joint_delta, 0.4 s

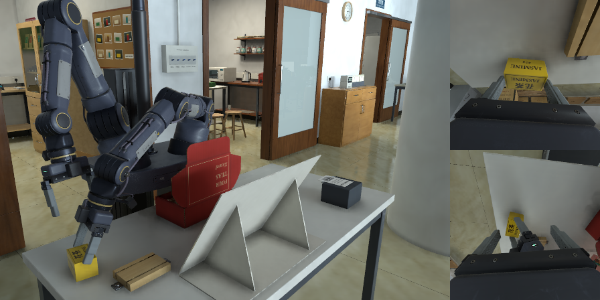R joints 41 2 -17 135 12 21 -82, 237 -410 152, 25 5 -97, -18 98 0, 108. L joints -57 97 11 38 -7 45 -39, 316 -438 56, -7 -40 -91, 98 -19 0, 83. Torso joints 580. Base. Camera 1118 -765 538, -66 71 -26, 73 68 1

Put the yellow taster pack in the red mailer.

L500493500503500504501494 B500500500
